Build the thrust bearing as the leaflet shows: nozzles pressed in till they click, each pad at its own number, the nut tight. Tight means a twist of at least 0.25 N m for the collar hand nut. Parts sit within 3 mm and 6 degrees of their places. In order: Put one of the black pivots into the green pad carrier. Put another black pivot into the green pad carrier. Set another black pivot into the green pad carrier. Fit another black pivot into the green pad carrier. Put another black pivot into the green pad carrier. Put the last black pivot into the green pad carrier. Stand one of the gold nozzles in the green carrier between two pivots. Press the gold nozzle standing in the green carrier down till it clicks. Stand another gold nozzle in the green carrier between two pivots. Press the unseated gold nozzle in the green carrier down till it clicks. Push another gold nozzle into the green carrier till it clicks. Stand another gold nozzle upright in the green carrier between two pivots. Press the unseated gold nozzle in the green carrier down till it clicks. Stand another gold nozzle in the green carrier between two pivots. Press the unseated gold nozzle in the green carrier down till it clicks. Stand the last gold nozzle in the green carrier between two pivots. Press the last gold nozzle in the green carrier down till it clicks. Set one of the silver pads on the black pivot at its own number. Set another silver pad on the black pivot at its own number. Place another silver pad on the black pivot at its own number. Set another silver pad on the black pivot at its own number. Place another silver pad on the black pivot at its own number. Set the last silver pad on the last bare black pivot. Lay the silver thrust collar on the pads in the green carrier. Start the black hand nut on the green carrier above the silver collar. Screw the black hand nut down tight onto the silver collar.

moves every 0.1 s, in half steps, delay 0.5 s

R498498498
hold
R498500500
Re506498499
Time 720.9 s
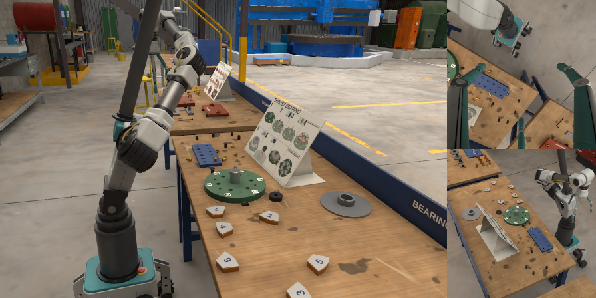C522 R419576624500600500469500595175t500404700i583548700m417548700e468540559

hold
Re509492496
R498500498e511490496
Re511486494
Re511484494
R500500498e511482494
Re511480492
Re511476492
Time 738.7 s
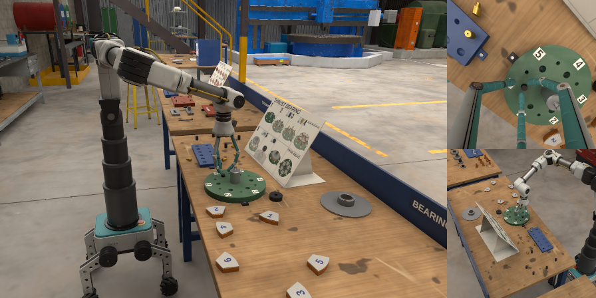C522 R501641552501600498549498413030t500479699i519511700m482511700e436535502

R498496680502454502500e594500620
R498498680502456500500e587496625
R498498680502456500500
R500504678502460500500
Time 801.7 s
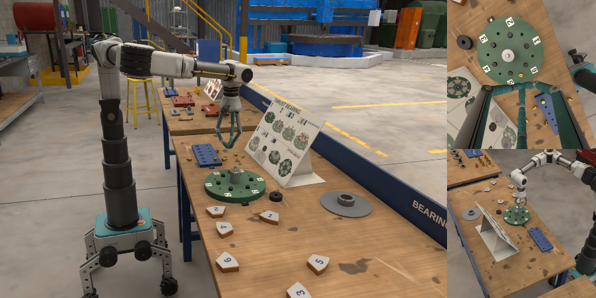C522 R507618554500600501427499568000t500497699i505504699m496504700e436531502

hold
Rt500504499i495497498m506496498 B498494500
B495484500
B492471500
B489460500
B487451501
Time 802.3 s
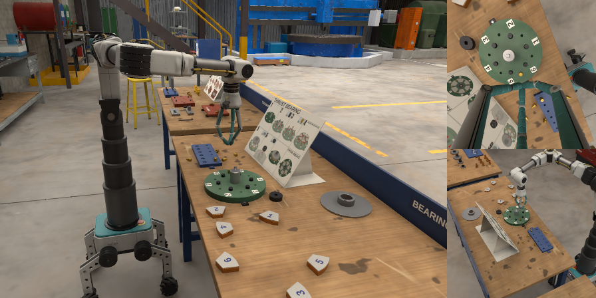C522 R507615554499600501427499568000t500496699i506504699m495504700e436531502

Rt500504498 B485446501
B484444500
B484445500
B485448500
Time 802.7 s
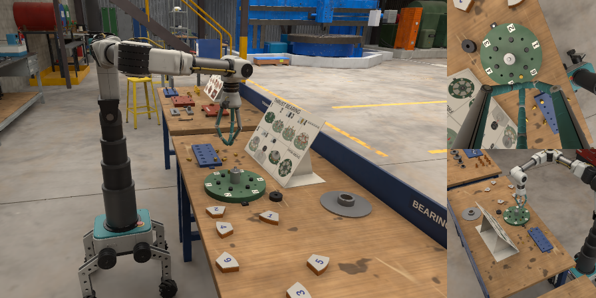C522 R507615550500600500427500568000t500496699i506504699m495504700e436531496

R496492511 B486454500
R496492511 B488461500
B492471500
B495482500
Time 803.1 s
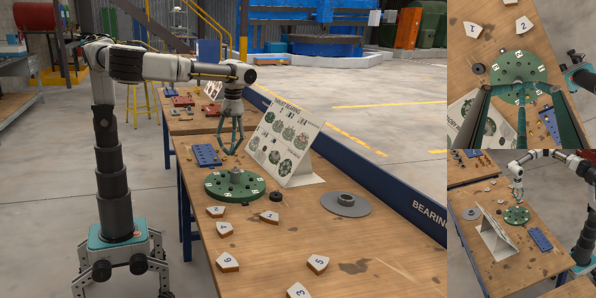C522 R508616525499600501427499568000t500496699i506504699m495504700e437531473

hold
hold
Rm505497497
hold
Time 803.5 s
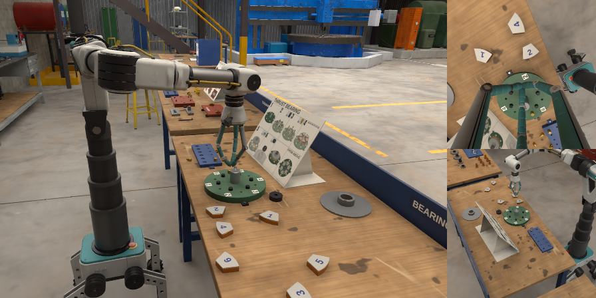C522 R509616504499600501427499568000t500496699i506504699m495504700e438531452

Rm505497498
hold
hold
hold
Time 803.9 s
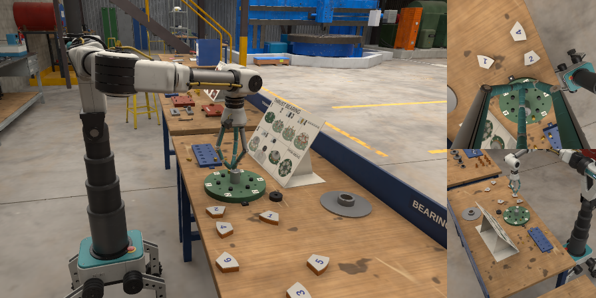C522 R509616500499600501427499568000t500496699i506504699m495504700e439530448

hold
hold
R499482525502492500500
R501468553506480501500t500500499i498499498m503498498
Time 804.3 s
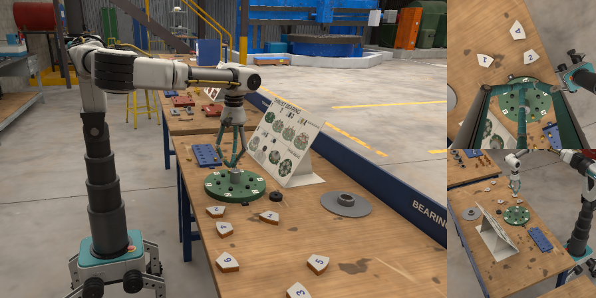C522 R509615500499600501427499568000t500496699i506504699m495504700e438531448

R502460591513462502500t500492500i504503500m495503500
R505462624519448502500t500484500i510506500m488507500
R505474644525434501500t500484501i511507501m487507501
R507482656529424500500
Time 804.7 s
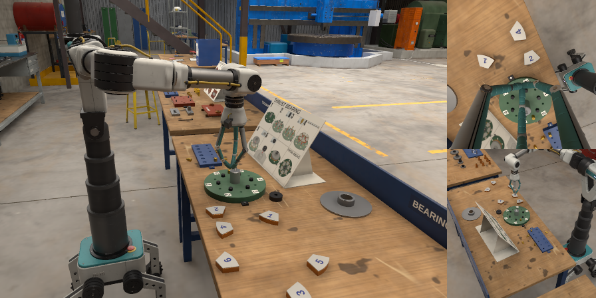C522 R509615500499600501427499568000t500496699i506504699m495504700e438531447

R508492658534414495500t500498500i503501500m497501500e562494555
R508496660537408490500i501500500e560502553
R507498656542404485500t500501500
R507498652543404483500
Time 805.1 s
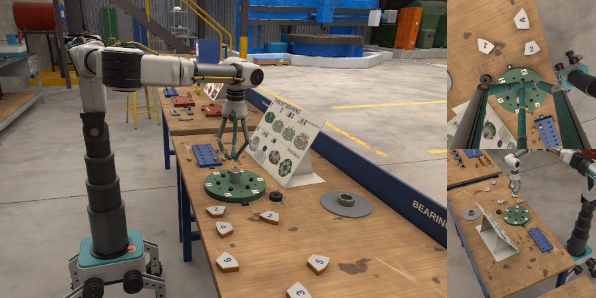C522 R510611511498600506417495556010t500488699i510506699m491507699e443529451

R506498648547404478500t500501500m500499499
R505498646547406472500m500499500
R505500646548408468500
R507500645550410463500
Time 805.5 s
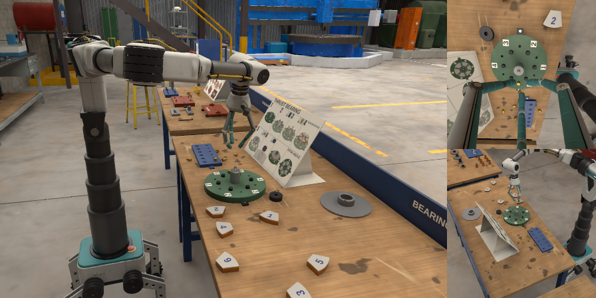C522 R511609536493598520401490514028t500479699i517510699m482511700e453528459

R508502647551412459500e541550561
R508506649552416455500e540556565
R506520648553420452500e537568570
R505544642553424450500
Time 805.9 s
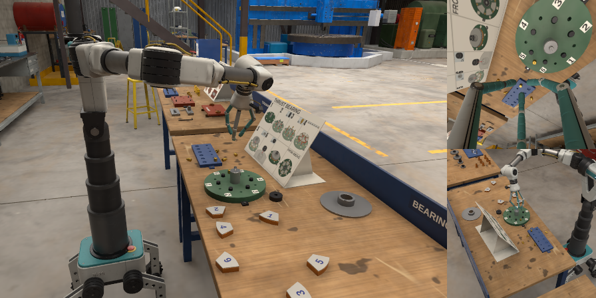C522 R513609561487592538408503462027t500480699i517510699m482510699e462532468

R505580622553428448500
R504612597550436447500
R502638569547444450500
R499646547542454455500
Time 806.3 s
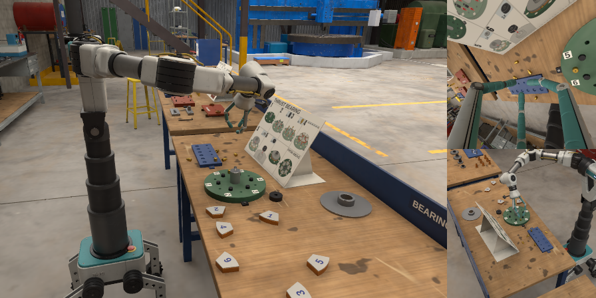C522 R514609585483582554439534429027t500480699i517510699m482510700e469539478

R498632531533464463500
R498608521525476470500
R498568513514486481500
hold
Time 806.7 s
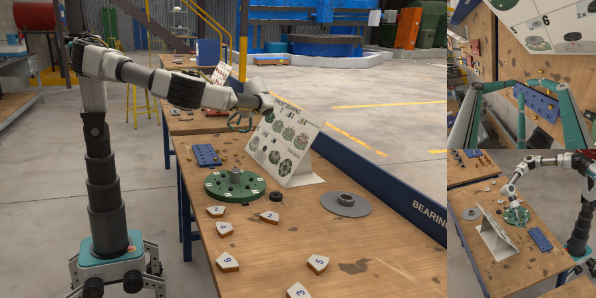C522 R515618606478570568482565426027t500480699i517510699m482510700e473553489

hold
R496502501
hold
R496498501
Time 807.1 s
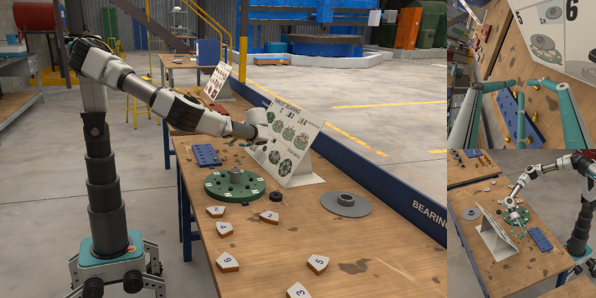C522 R516639613476561575512579440027t500480699i517510699m482510700e470572497

hold
hold
R496514501
R494532501
